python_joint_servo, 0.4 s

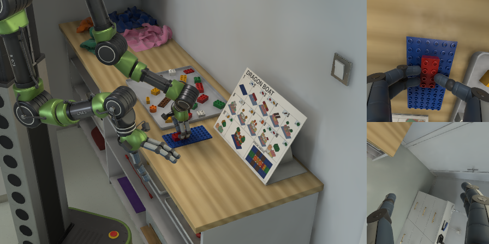R joints 6 -1 116 0 -106 -1, 560 -268 1073, 75 -7 -66, 66 -5 75, 126, tips 0 -75 146, 12 74 147, -12 74 147. L joints 3 8 60 -29 -96 -45, 423 293 786, 0 0 -100, -70 72 0, 23, tips 0 19 129, 12 -20 131, -12 -20 131. Torso joints 797. Base. Camera 1057 -1452 2106, -28 78 -56, 94 33 0
right.servo_j([0.100, -0.011, 2.021, -0.003, -1.858, -0.018])
right.gripper.move(0.126)
right.move_thumb(0.000, -0.075, 0.146)
right.move_index(0.012, 0.074, 0.147)
right.move_middle(-0.012, 0.074, 0.147)
left.servo_j([0.057, 0.136, 1.052, -0.508, -1.672, -0.780])
left.gripper.move(0.023)
left.move_thumb(0.000, 0.019, 0.129)
left.move_index(0.012, -0.020, 0.131)
left.move_middle(-0.012, -0.020, 0.131)
torso.move(0.797)
base.move(0.000, 0.000, 0.000)

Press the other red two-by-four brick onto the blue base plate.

right.servo_j([0.100, -0.012, 2.021, -0.004, -1.859, -0.017])
left.servo_j([0.060, 0.131, 1.066, -0.509, -1.679, -0.787])
left.gripper.move(0.027)
left.move_thumb(0.000, 0.023, 0.129)
left.move_index(0.012, -0.022, 0.131)
left.move_middle(-0.012, -0.022, 0.131)
base.move(0.000, 0.000, -0.001)
